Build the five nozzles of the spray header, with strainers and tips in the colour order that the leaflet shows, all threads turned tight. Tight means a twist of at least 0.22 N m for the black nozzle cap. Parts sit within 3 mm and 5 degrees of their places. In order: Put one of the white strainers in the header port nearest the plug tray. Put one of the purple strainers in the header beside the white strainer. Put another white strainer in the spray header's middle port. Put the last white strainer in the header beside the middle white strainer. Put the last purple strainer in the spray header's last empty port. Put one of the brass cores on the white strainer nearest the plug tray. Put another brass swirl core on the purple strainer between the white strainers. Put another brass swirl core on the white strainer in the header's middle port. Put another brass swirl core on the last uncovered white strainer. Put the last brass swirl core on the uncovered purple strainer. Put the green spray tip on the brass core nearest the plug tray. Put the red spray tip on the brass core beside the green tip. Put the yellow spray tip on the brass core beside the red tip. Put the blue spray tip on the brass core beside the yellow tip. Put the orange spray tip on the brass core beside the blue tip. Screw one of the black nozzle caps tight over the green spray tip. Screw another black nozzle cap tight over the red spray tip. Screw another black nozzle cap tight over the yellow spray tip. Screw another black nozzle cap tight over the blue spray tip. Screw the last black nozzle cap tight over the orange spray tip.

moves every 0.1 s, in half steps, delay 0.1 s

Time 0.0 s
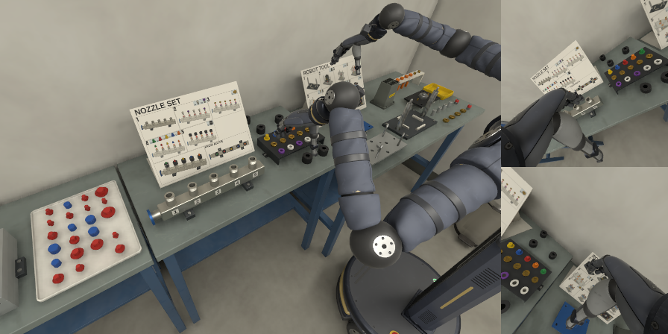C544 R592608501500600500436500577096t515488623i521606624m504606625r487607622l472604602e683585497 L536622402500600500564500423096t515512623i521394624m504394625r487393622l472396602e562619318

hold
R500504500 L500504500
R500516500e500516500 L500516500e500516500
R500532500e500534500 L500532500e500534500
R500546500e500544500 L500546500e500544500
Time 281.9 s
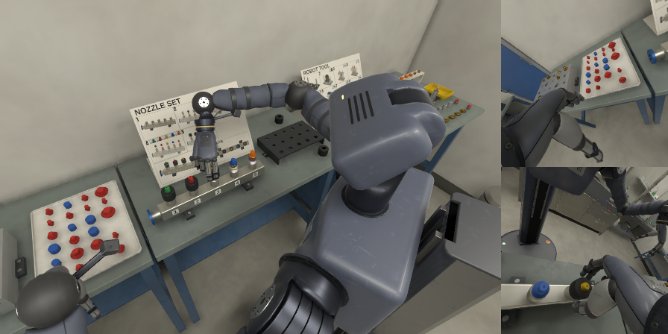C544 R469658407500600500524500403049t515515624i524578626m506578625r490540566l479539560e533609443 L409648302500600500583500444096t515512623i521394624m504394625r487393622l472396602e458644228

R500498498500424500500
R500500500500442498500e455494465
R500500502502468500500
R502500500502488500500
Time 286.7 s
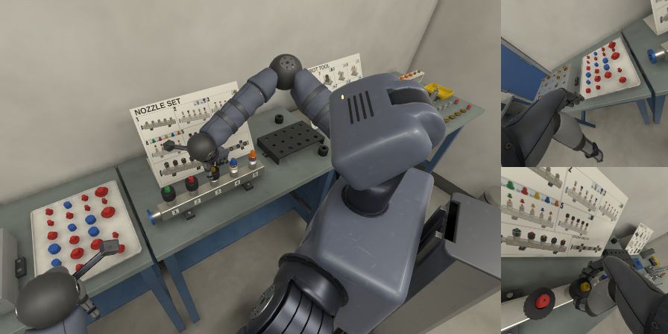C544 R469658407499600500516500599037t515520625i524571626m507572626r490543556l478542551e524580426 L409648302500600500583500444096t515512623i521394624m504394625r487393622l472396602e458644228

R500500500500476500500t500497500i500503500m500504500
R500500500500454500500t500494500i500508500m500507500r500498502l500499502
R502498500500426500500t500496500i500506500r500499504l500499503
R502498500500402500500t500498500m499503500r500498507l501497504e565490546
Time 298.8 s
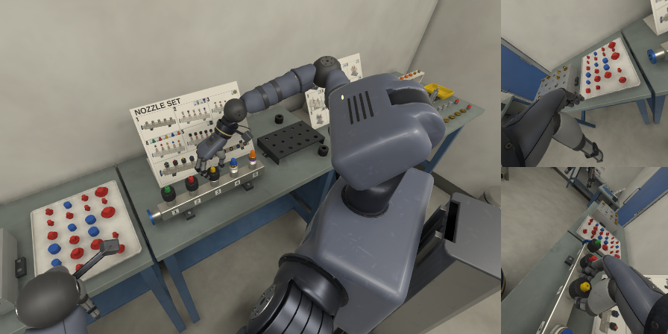C544 R468659406500600499410500457033t514522624i524570626m507570625r490542557l478542552e559587449 L409648302500600500583500444096t515512623i521394624m504394625r487393622l472396602e458644228

R502500500502560500500t504521494r500501499l500500499e495460484
R502500500502562500500e492498496
R502500500502570500500e484522505
R502500500502576500500
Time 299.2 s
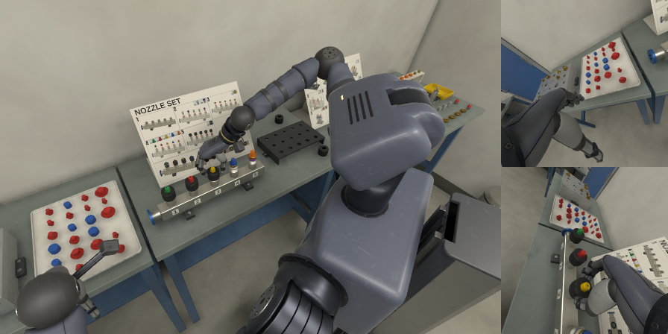C544 R469659406500600499400500503033t515522624i524570626m507570626r490542556l478542551e558584448 L409648302500600500583500444096t515512623i521394624m504394625r487393622l472396602e458644228

R502500500502586500500
R500500498502600498500
R500500498502608498500e410478453
R500500498504610498500
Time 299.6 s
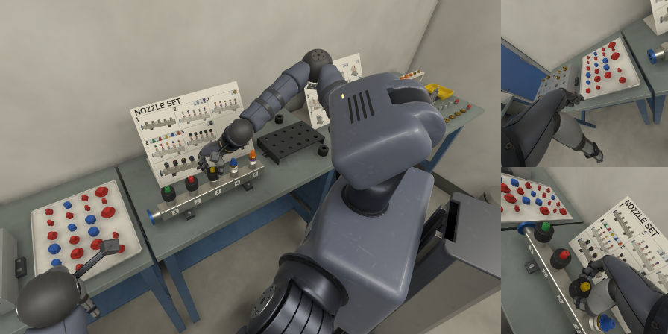C544 R469659407500600498425501566033t515522624i524571626m507570625r490542556l478542551e544582442 L409648302500600500583500444096t515512623i521394624m504394625r487393622l472396602e458644228

R500500498504610498500e406488439
R500500498502610498500
R500498498502598498500
R500498498502580498500e447510460
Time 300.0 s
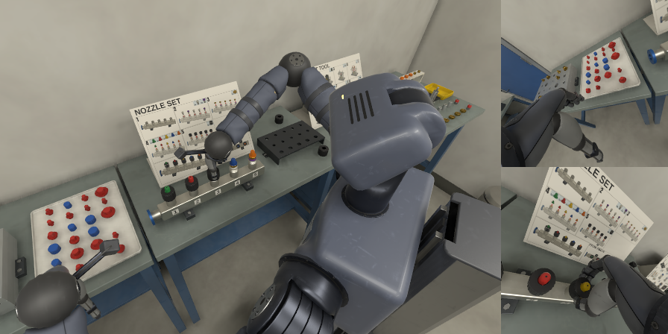C544 R469659407499600499493501600033t515522624i524570626m507570625r490542556l478542551e528582431 L409648302500600500583500444096t515512623i521394624m504394625r487393622l472396602e458644228

R500498498502554498500
hold
hold
R500498500500500500500t503520495m499489496r500501500
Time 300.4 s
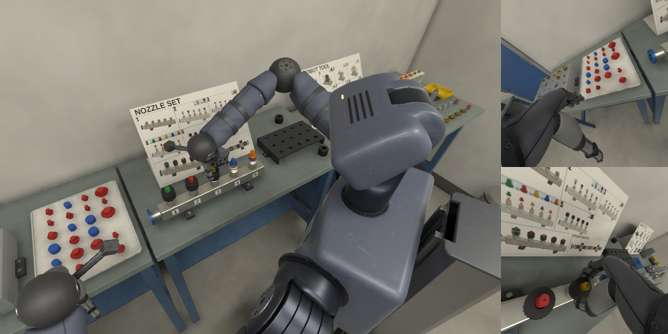C544 R469659406500600500517500599033t515522624i524571626m507570625r490542556l478542551e523583428 L409648302500600500583500444096t515512623i521394624m504394625r487393622l472396602e458644228

Rt501510499i499494499m500495499
R500498500500498500500t499500500i500501500m500501500r500499500
Rt500498500i500502500m501502500r500499500
R500500498500494500500t500498500i500503500m500503500
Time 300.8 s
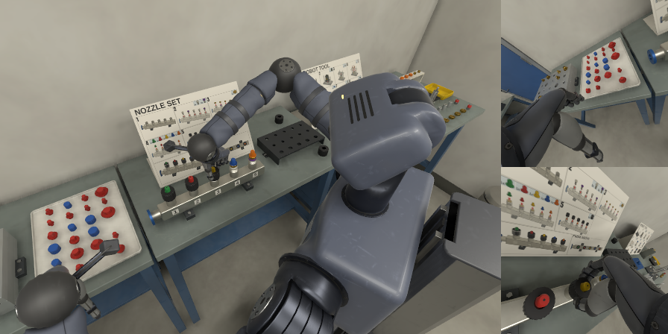C544 R469659406500600500516500599037t515520624i524572626m506571626r490542556l478542551e524583428 L409648302500600500583500444096t515512623i521394624m504394625r487393622l472396602e458644228

R500500500500476500500t500497500i500504500m500504500
R500500500500454500500t500494500i500507500m500507500r500499502l500499502
R500500502500426500500t500496500i500505500m500507500r500499504l500499503e545488531
R500500502500402500500m500504500l501498506 L502498500
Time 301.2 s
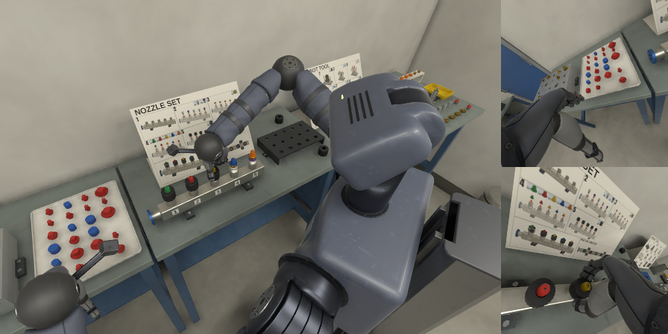C544 R468659406500600500483500599048t515516624i524579626m507578626r490541558l478541552e529582432 L409648302500600500583500444096t515512623i521394624m504394625r487393622l472396602e458644228

R502498500500392500500r500499506l501500504e580496553
R502500500500390500500i500499500m500499500l501500502
R502500500500390500500r500500504l500500502e594518557
R502500502500392500500r500500502e590520547
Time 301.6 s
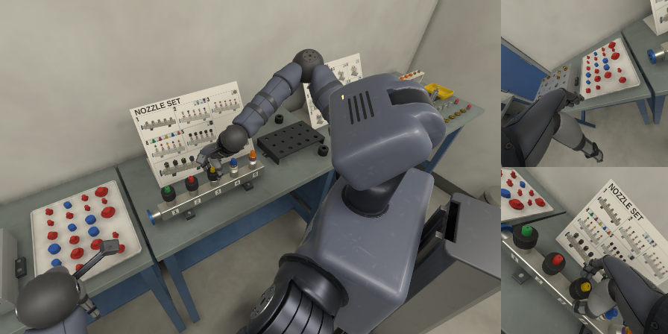C544 R469659406501600500417501556049t515515624i524578626m507579626r490540564l479540556e546583443 L409648302500600500583500444096t515512623i521394624m504394625r487393622l472396602e458644228

R500500502498404502500r500500502e575512532
R500500502498414502500l500500502e555504518
R500500500498422500500
R500498500498428500500
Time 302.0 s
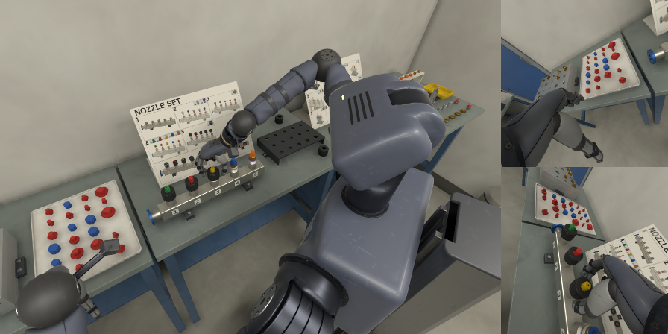C544 R469659406501600500400501494048t515515624i524578626m507579626r490540566l478540559e558585448 L409648302500600500583500444096t515512623i521394624m504394625r487393622l472396602e458644228

R500500502498434500500l501499501e512518510
R498500504498436502500
R498500502500432502500
R500500500500426500500
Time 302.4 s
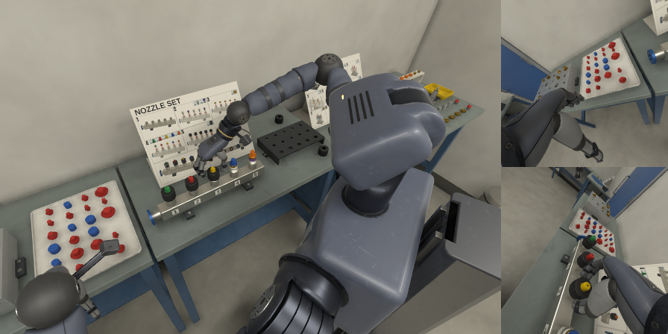C544 R469659406500600500415500448048t515515624i524578626m507579626r490540566l479539560e559592451 L409648302500600500583500444096t515512623i521394624m504394625r487393622l472396602e458644228

R500500500500422500500
R500502500500410500500e452548496
R500502500500398500500
R500500498500392500500e415530473
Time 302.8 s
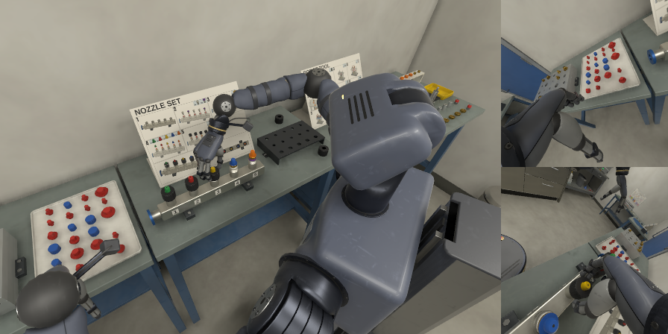C544 R469659407500600500463500407048t515515624i524578626m507579626r490540566l479539560e550603450 L409648302500600500583500444096t515512623i521394624m504394625r487393622l472396602e458644228

R500500498500390500500
R498498500500388500500e402510451
R500500500502390498500
R500500500502406500500
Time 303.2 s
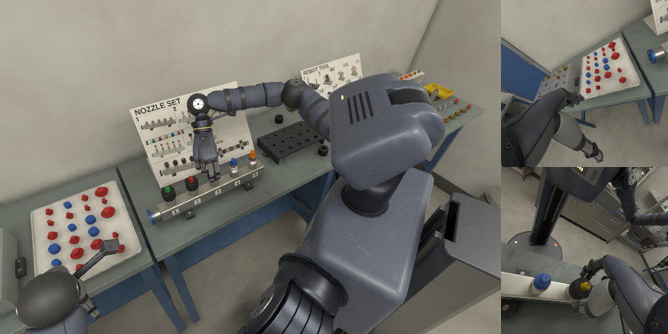C544 R469658407500600499542499409048t515515624i524578626m507579626r490540566l479539560e531606441 L409648302500600500583500444096t515512623i521394624m504394625r487393622l472396602e458644228

R500502500502426500500e447498460
R500500500502456500500
hold
hold
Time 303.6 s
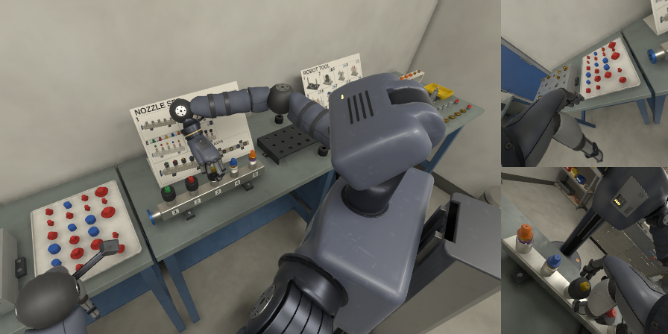C544 R468659406500600499571500429048t515515624i524578626m507579626r490540566l479539560e524606435 L409648302500600500583500444096t515512623i521394624m504394625r487393622l472396602e458644228

R502500502502500498500
hold
R500500500
Rt500503500i500496500m500496500
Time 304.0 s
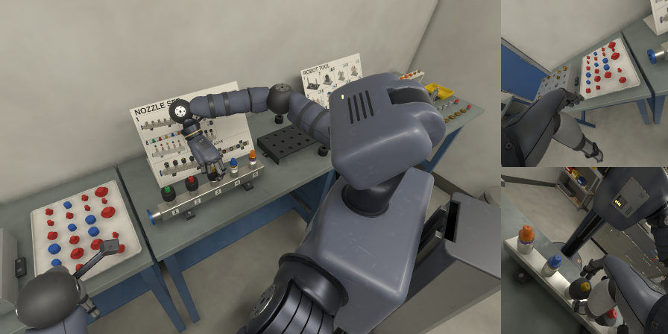C544 R469659406501600500571499430048t515515624i524578626m507579626r490540566l479539560e524606435 L409648302500600500583500444096t515512623i521394624m504394625r487393622l472396602e458644228

Rt500505500i500494500m500494500
R500500500500502502500t500505500i500494500
Rt500505500i500493500m500494500
R500500500500502500500t500504500i500493500m500494500
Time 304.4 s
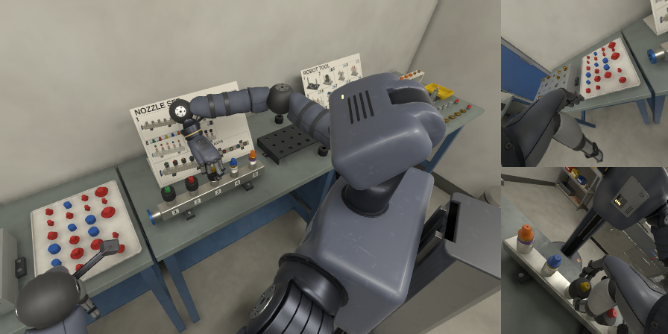C544 R469659406500600500570500429038t515520624i524572626m507572626r490540566l479539560e524606435 L409648302500600500583500444096t515512623i521394624m504394625r487393622l472396602e458644228

Rt500499500i500498500m500494500
R500500502500502500500t500503499i499496499m500498499
R500500502500504500500t501512498i499493498m500495498r500500498l500501498
R500500502500506500500t501520496i499489497m499492496r500500497l500500497
R500500502500522500500t502521495i499488497m499490496l501500497
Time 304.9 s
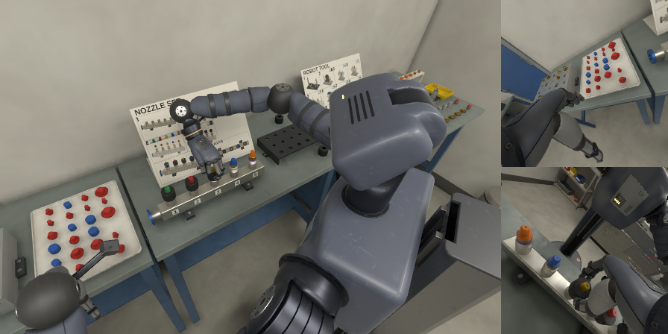C544 R469659406500600500569500427035t515521624i524570626m507570626r490540565l479539559e524606436 L409648302500600500583500444096t515512623i521394624m504394625r487393622l472396602e458644228

R500500500500546500500t502521495i498487497m499489496r500500497l501500497
R500500500500574500500t503521495r500500497e555496538
R500500502500596500500t503515497i498490498m500492498l500500498
R500500502500606500500r500500497l500500498e588488549
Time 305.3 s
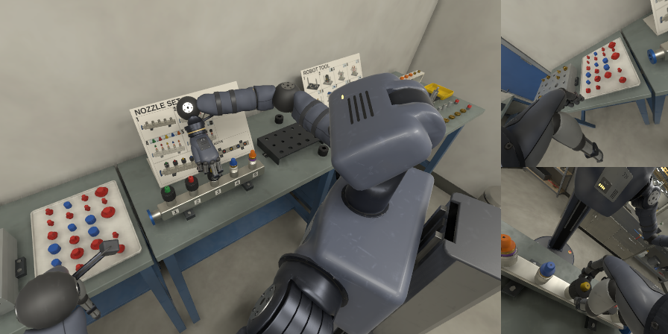C544 R469659406501600500534500406033t514522624i524570626m506569625r490540561l479539555e535606443 L409648302500600500583500444096t515512623i521394624m504394625r487393622l472396602e458644228

R500500502500608502500t503518496i499489497m500491497l500500498
R502500502500610502500t503520495i499488497m500490497r500501497l500501498e593476537
R502500502500608502500t503521495i499487497l500501498
R502500502500598502500e564452512
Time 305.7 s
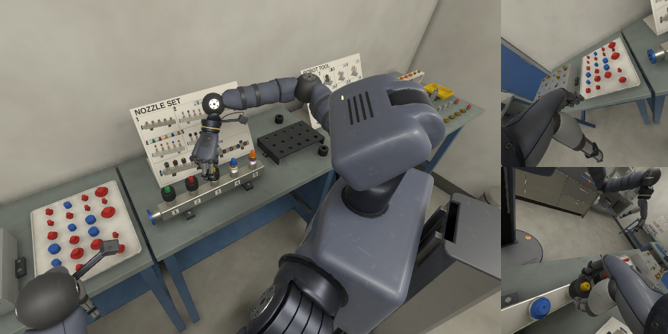C544 R468659406501600501457501410033t514522624i524570626m506570626r491540558l479540553e553601451 L409648302500600500583500444096t515512623i521394624m504394625r487393622l472396602e458644228

R502500500498584502500r499501499l500501499e544434499
R502500502500576502500
R502500500500568500500
R502500500500562500500m499489496r500501499l500501499
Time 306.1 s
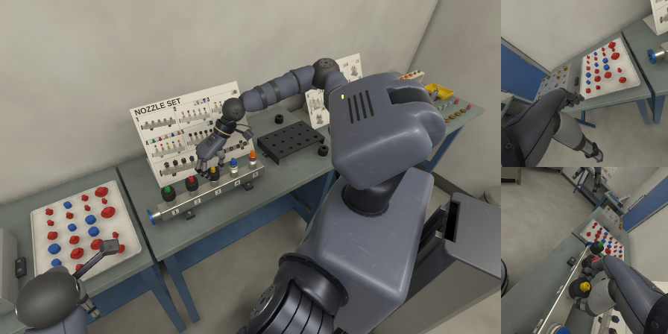C544 R468659406500600500413500451033t514522624i525570626m507570626r490541557l478541552e559587449 L409648302500600500583500444096t515512623i521394624m504394625r487393622l472396602e458644228

R502500500502560500500e493456480
R502502498502562498500e492490494
R502502500502570498500e484522505
R502500500502576500500
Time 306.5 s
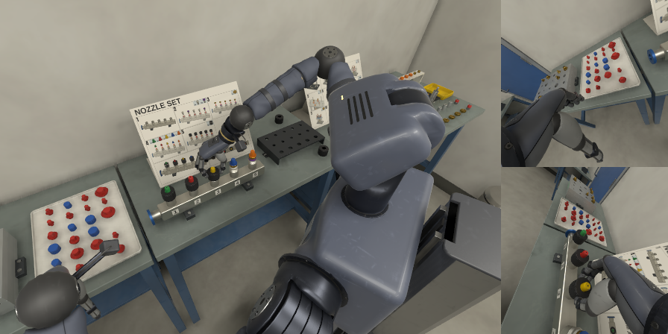C544 R468659406501600499400501494033t514522624i525570626m506570626r490542556l478542551e557584448 L409648302500600500583500444096t515512623i521394624m504394625r487393622l472396602e458644228

R502500500502586500500
R502500498502598500500
R500500498502606500500e413482455
R500500498502610500500
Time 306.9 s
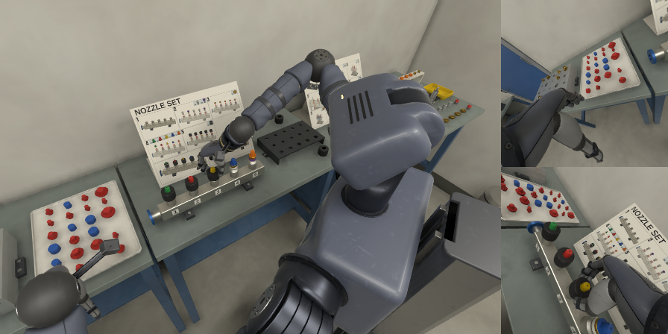C544 R469659407500600498418501557033t514522624i525570626m506570626r490542556l478542551e545583442 L409648302500600500583500444096t515512623i521394624m504394625r487393622l472396602e458644228

R500500500502610498500t505521495r500501500e408486441
R500500498502610498500
R500500498502600498500
R500500498502584498500
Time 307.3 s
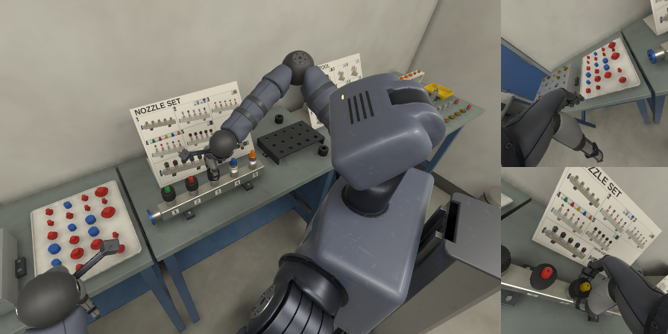C544 R469659407499600499483501599033t515522624i525570626m506569625r490543556l478542551e528582431 L409648302500600500583500444096t515512623i521394624m504394625r487393622l472396602e458644228

R500500498502556498500
R500500498502526498500 L500500500
hold
hold
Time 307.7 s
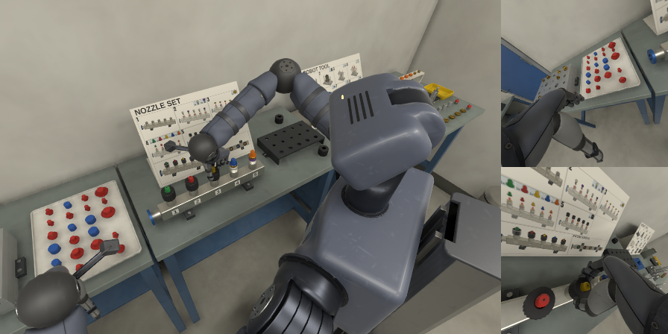C544 R469659407499600500517500599033t515521624i525570626m506569625r490543556l478542551e524584428 L409648302500600500583500444096t515512623i521394624m504394625r487393622l472396602e458644228

Rt503516497i498490498m500493498
R498500498500498500500t501505499i499497499m500498499
Rt500499500i500501500m500501500
R500500500500494500500t500498500i500502500m500502500e502492498
R500500500500476500500t500496500i500503500m500503500
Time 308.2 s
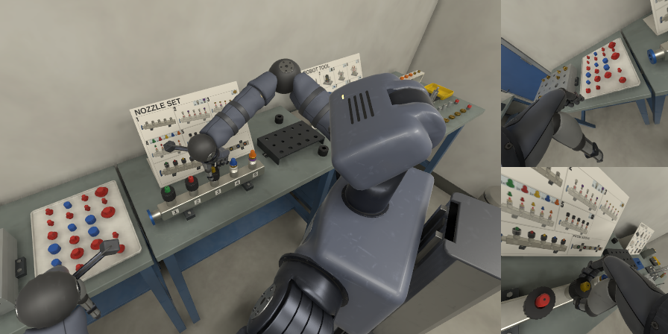C544 R469659406499600500516500599036t515520624i524572626m506571626r490543556l478542551e524584428 L409648302500600500583500444096t515512623i521394624m504394625r487393622l472396602e458644228

R500500500500454500500t500496500i500504500m500504500
R500500500500426500500t500495500i500508499m500508499r500499502l500498504
R500500502500402500500t500497500i500505499r500498506l500499503e563490544
R502498502500392500500m500503500r500499504l501498506
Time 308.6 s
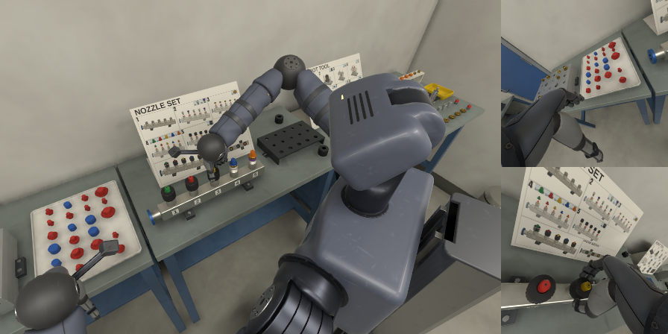C544 R468659406500600500474500597047t515516624i524578626m506577625r490542557l478541553e532582434 L409648302500600500583500444096t515512623i521394624m504394625r487393622l472396602e458644228

R502498500500390500500r500499503e590506557
R502500500500390500500r500500502l500500503
R500500502500392500500l500500502e590520547
R500500502498402502500r500500502l500500502e575512532
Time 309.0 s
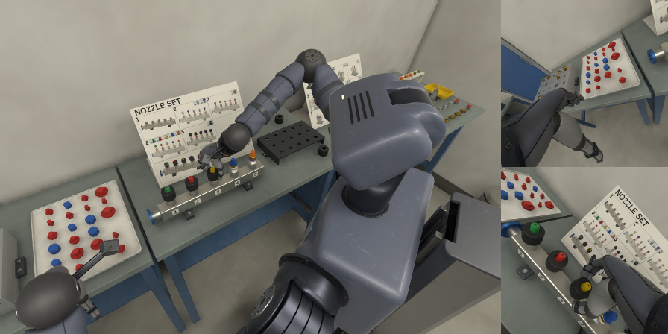C544 R469659406501600500412501548049t515515624i524579625m506579625r490541562l478540557e550584445 L409648302500600500583500444096t515512623i521394624m504394625r487393622l472396602e458644228

R500498502498414502500i499499500r500500502l501499502
R500500502498422500500r500500502e536506513
R500500502498428500500r500500502
R498498502498432502500e517536515
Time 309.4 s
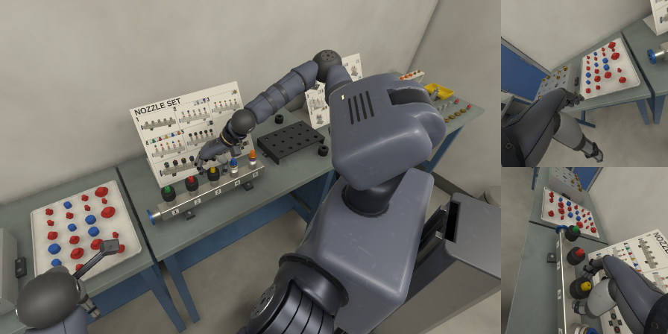C544 R469659406501600500401501487049t515515624i523578625m506578625r490541564l479539559e559586449 L409648302500600500583500444096t515512623i521394624m504394625r487393622l472396602e458644228

R498498500498434502500e509560520
R500500502500430500500r500499501
R500500502500426500500
R500502500500422500500r500500501
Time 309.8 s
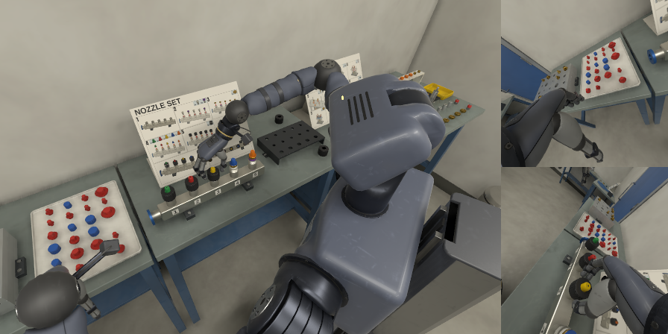C544 R469659407500600500419500441049t515515624i523578625m506578625r490540566l479539559e558598452 L409648302500600500583500444096t515512623i521394624m504394625r487393622l472396602e458644228

R500502498500410500500
R500500500500396500500e429536482
R500500500500390500500
R498500500500390500500e405512459
